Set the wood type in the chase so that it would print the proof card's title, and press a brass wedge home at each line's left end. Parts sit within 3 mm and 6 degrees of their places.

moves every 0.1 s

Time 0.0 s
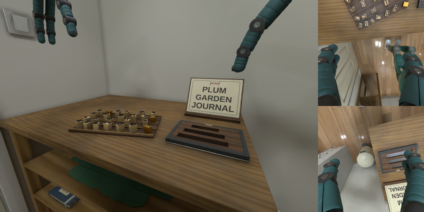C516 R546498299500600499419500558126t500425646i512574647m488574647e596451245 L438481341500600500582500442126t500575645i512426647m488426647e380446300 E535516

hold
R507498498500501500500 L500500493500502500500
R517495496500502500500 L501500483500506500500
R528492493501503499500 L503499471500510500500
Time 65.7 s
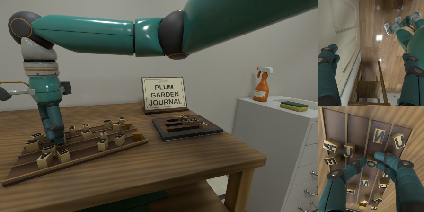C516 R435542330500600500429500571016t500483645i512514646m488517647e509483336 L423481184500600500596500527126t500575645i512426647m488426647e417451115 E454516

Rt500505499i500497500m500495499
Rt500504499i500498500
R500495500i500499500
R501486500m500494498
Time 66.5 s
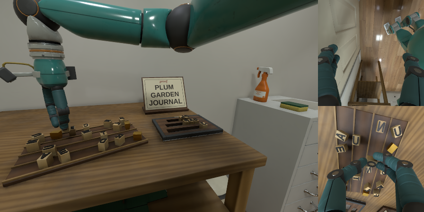C516 R441532331500600501430499571014t500484645i512512645m488517647e515479339 L423481184500600500596500527126t500575645i512426647m488426647e417451115 E454516

R553496512502503501500
R559498513502504500500e558492515
R560499513503504500500
R562500513504505501500
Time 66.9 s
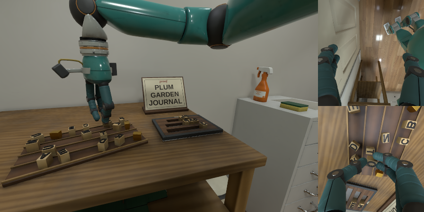C516 R465531337498600505434495575014t500484645i512512645m488517647e540476346 L423481184500600500596500527126t500575645i512426647m488426647e417451115 E454516

R562500513504506501500
R561500514504506501500
R561501514504505501500
R562501513504505501500
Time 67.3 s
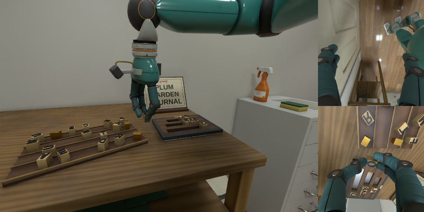C516 R493531343497599512441488580014t500484645i512512645m488517647e568468343 L423481184500600500596500527126t500575645i512426647m488426647e417451115 E454516

R561501513503505501500
R561502514503504501500
R556503513502503501500
R546505510501502500500
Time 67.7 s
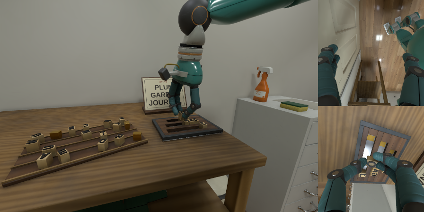C516 R518532348496598517446483583014t500484645i512512645m488517647e591450330 L423481184500600500596500527126t500575645i512426647m488426647e417451115 E454516

R532509508501501500500
R517514505
R506513502
R502507501
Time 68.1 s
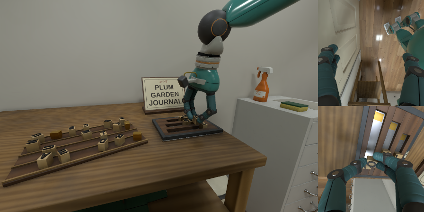C516 R528536351496598518447483583014t500484645i512512645m488517647e595444325 L423481184500600500596500527126t500575645i512426647m488426647e417451115 E454516

hold
hold
hold
R500504499502500501500
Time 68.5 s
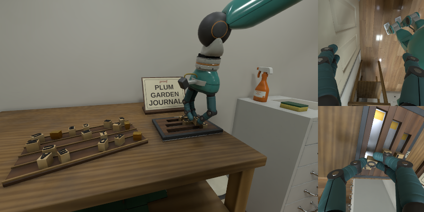C516 R528537351495598518447482583014t500484645i512512645m488517647e595444325 L423481184500600500596500527126t500575645i512426647m488426647e417451115 E454516

R500507499503500502500
R500507499
R500505499
R500504498
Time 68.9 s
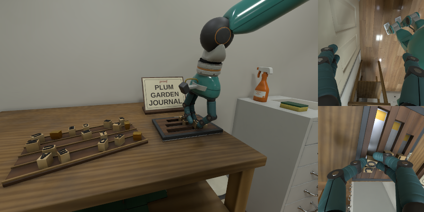C516 R528540350494598520447480582014t500484645i512512645m488517647e595445325 L423481184500600500596500527126t500575645i512426647m488426647e417451115 E454516

R500502497
R501501499496500499500
R501501502492500498500
R502502504491500498500
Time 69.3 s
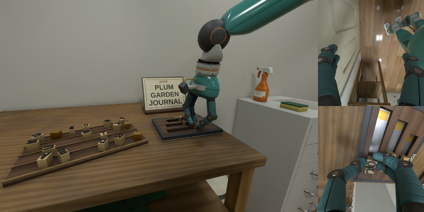C516 R528540350496599513447487584014t500484645i512512645m488517647e594446326 L423481184500600500596500527126t500575645i512426647m488426647e417451115 E454516

R503502504491500498500
R503501503493500498500
R503500503494500498500
hold
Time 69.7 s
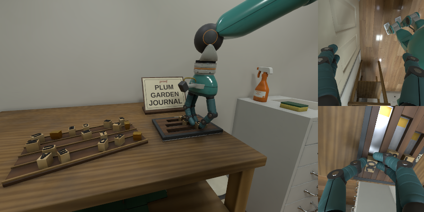C516 R530541351499600503447497585014t500484645i512512645m488517647e593448328 L423481184500600500596500527126t500575645i512426647m488426647e417451115 E454516

hold
hold
Rt500501500m500497499
R500500499t500499500m500499500
Rt500498500i500502500m500502500
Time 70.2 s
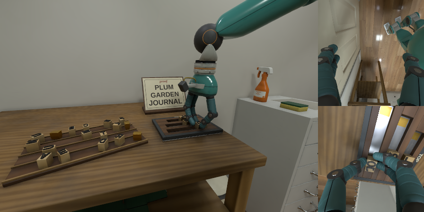C516 R530541351499600503447497585015t500482645i512512645m488518647e593448328 L423481184500600500596500527126t500575645i512426647m488426647e417451115 E454516

R500498500t500497500i500503500m500503500
R499490499500499500500t500497500i500505500m500504500
R496482498500498500500t500497500i500506500
R488481496500496500500i500505501m500501500
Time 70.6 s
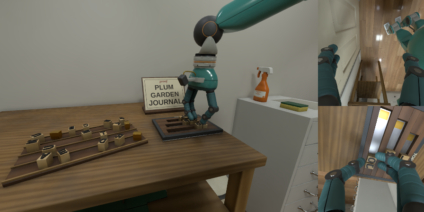C516 R528536351499600503445497583023t500479645i512517646m488521647e594447327 L423481184500600500596500527126t500575645i512426647m488426647e417451115 E454516

R477484492500492499500i500504501
R463489486499486499500t500499500
R450493482500480499500e472531527
R443496480500474499500i500501500
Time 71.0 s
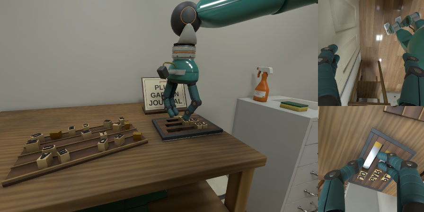C516 R510531344499600502426498567025t500478645i512520646m488521647e586456334 L423481184499600500596501527126t500575645i512426647m488426647e416451115 E454516

R441496479500468499500i500501500
R441498478500462499500
R441498477500457499500
R441498477500455499500
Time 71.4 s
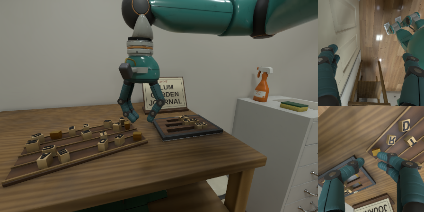C516 R485530335500600501401500514026t500478645i512521646m488521647e562471345 L423481184499600500596501527126t500575645i512426647m488426647e417451115 E454516

R441498478500455500500
R441499478500457499500e436511500
R441500478500461499500e436506494
R441500477500467500500
